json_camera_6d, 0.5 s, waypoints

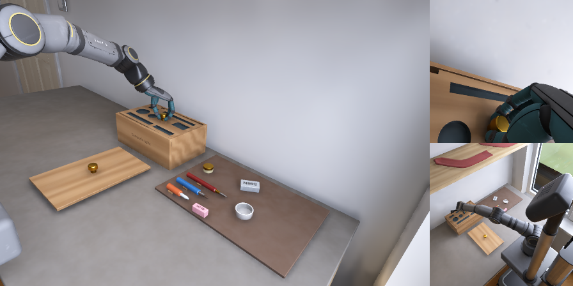R -175 -89 903, -8 87 49, 98 -2 19, 10, tips 13 28 103, 19 52 106, 3 48 105. Base. Camera 472, 9 -88 -46
{"arm": {"position": [-0.175, -0.089, 0.903], "rotation": [-0.175, -0.496, 0.851, 0.982, -0.021, 0.190], "gripper": 0.010, "thumb": [0.013, 0.028, 0.103], "index": [0.019, 0.052, 0.106], "middle": [0.003, 0.048, 0.105]}, "base": [0.000, 0.000, 0.000]}

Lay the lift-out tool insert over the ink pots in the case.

{"arm": {"position": [-0.175, -0.085, 0.905], "rotation": [-0.175, -0.501, 0.848, 0.982, -0.025, 0.189], "gripper": 0.000, "thumb": [0.014, 0.041, 0.099], "index": [0.017, 0.041, 0.102], "middle": [0.003, 0.043, 0.103]}, "base": [0.000, 0.000, 0.000]}
